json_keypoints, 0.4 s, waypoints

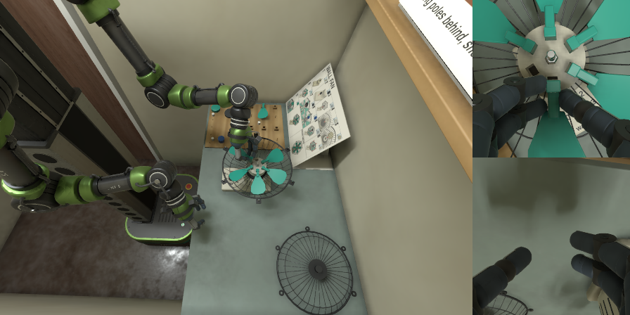R 374 -240 107, 34 7 -94, -21 98 0, 34, tips 0 -26 146, 12 25 146, -12 25 147. L 547 -34 185, 31 -17 -93, -59 -80 -5, 7, tips 0 14 145, 12 -11 146, -12 -10 146. Base. Camera 508 -451 877, -1 51 -86, 100 3 0
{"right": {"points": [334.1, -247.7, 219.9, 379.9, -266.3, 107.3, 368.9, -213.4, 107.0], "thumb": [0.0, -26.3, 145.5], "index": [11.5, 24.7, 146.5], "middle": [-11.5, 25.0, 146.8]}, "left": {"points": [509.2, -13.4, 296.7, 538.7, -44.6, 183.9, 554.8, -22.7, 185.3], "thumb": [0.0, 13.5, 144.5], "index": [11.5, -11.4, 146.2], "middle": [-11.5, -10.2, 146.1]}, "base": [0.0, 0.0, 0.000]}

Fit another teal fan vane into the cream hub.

{"right": {"points": [334.2, -247.9, 219.8, 380.0, -266.4, 107.2, 368.9, -213.5, 107.0], "thumb": [0.0, -26.5, 145.5]}, "left": {"points": [509.9, -6.1, 289.6, 543.4, -39.9, 179.0, 555.2, -23.8, 179.5], "thumb": [0.0, 3.9, 140.4], "index": [11.5, -4.3, 143.3], "middle": [-11.5, -3.0, 142.7]}, "base": [0.0, -0.1, 0.000]}
